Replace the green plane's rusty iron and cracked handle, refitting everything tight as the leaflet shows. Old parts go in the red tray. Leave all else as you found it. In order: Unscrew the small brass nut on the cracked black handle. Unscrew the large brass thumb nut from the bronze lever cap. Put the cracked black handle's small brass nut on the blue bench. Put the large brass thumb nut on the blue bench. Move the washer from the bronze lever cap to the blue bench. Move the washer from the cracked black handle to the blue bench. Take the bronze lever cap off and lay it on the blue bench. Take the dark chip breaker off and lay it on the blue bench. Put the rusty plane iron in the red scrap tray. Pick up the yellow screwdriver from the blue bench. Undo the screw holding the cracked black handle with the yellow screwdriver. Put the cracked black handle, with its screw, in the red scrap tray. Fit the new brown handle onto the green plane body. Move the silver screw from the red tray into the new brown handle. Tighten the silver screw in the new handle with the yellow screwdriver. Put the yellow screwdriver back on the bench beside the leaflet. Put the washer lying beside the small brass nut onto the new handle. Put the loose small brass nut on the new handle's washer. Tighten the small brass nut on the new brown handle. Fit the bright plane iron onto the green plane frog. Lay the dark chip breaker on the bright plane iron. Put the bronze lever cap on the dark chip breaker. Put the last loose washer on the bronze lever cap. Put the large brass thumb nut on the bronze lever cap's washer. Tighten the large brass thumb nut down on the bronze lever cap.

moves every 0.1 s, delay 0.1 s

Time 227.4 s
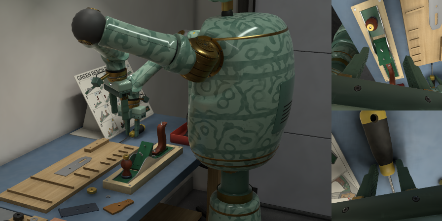C517 R466684746500600500589500454033e532582750 L462629641504600508445495584064e462543566

R524492460
R523480462
R523469464496491495500
R525465464497484496500
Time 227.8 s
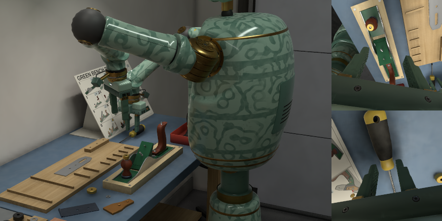C517 R466678746500600500588500453033e533578751 L462629641504600508445496584064e462543566

R528468462497472496491
R533475460497458497500
R538481459497445497500
R541488458498438498500
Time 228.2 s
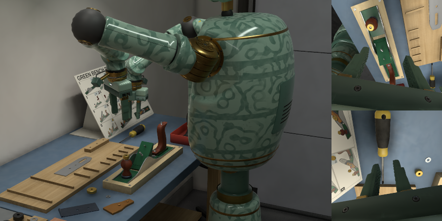C517 R470664743499600500599501485024e538569756 L462629641504600508445496584064e462543566

R542495458499437498500e496515497
R543501459499437498500e494517496
R540504462499438498500e494519496
R537510467499439498500e491524494
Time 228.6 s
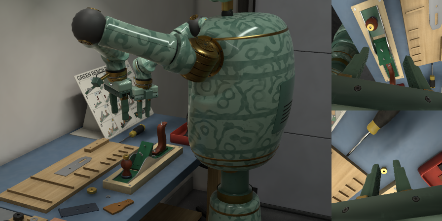C517 R480661734499600500578500562024e545568761 L462629641504600508445496584064e462543566

R532517471499439499500
R527523476499442499500
R522527480500445499500
R517524484500454500500
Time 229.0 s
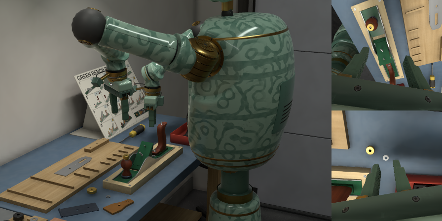C517 R489669727500600500509500600024e548575762 L462629641504600508445495584064e462543566

R514518487500467500500
R511510490500481500500
hold
hold
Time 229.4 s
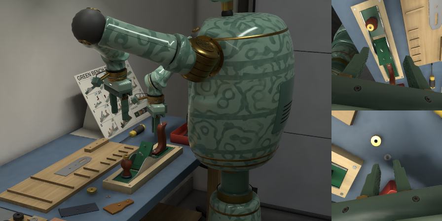C517 R491675725500600500470500595024e548581762 L462629641504600508445495584064e462543566

R507499492500498499500
hold
R507502493
R507508493
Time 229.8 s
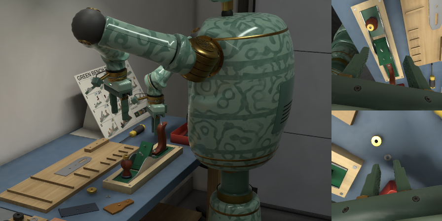C517 R491675725500600500470500595024e548581762 L462629641504600508445495584064e462543566

R507516493
R507522494
R507524494
R506519494
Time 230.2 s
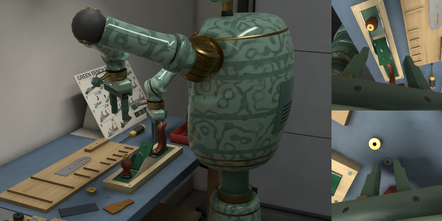C517 R491682725501600500470500595024e547585761 L462629641504600508445495584064e462543566

R507512494
R507505493499498500500
hold
hold
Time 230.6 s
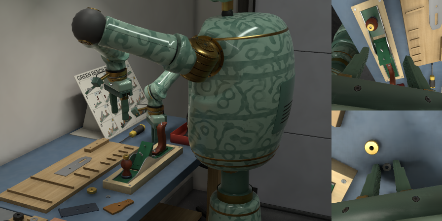C517 R491686725500600500470500595024e547589759 L462629641504600508445495584064e462543566

hold
hold
R507500493500497499496
hold
R507499492
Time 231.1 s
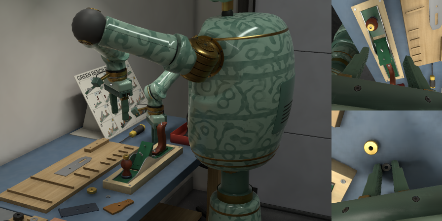C517 R491686726501600500470500595019e547589759 L462629641504600508445495584064e462543566

R507499492499498500500
R507499491499498500496
hold
hold
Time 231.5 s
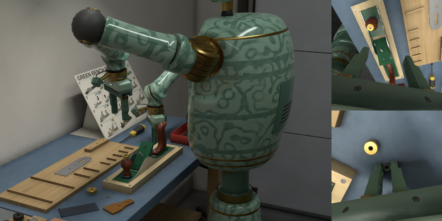C517 R491686726500600500470500595016e547589760 L462629642504600508445496584064e462543566

R507500492500498499494
hold
hold
hold
R508492492
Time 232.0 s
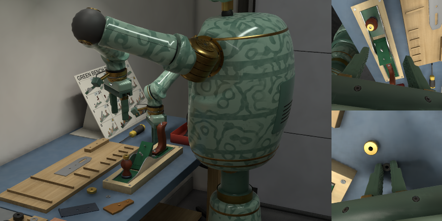C517 R491686726501600500470500595015e547589759 L462629641504600508445495584064e462543566

R508482491
R508467489
R510455486499497499490e489479497
R511447480499497499500e487473496
